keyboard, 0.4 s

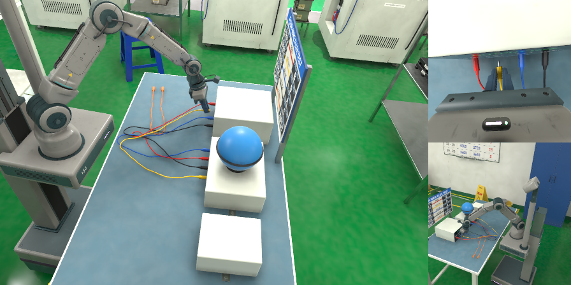R 29 852 1062, 32 95 -3, -8 0 -100, 11. Base. Camera 904, 5 71 71, 100 -7 0

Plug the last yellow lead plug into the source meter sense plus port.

> d14 r1 x11
